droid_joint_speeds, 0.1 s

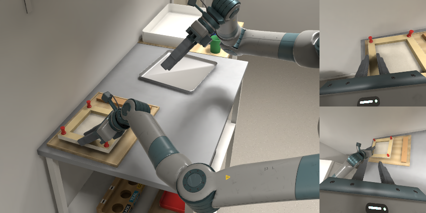R joints 59 48 -26 135 -114 99 84, 588 -237 1112, 67 30 -68, -15 -85 -51, 43. L joints 67 -1 -71 63 -156 59 50, 858 -133 873, 73 -23 -64, -30 -95 0, 28. Torso joints 671. Base. Camera 514 848 1726, 7 -81 -58, -100 -9 0

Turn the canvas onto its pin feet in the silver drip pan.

[0.03, -0.16, -0.02, -0.10, -0.10, 0.07, 0.37, 0.66, -0.02, 0.45, 0.30, 0.49, 0.96, -0.22, -0.51, 1.00, -0.001, 0.000, 0.000, 0.00]
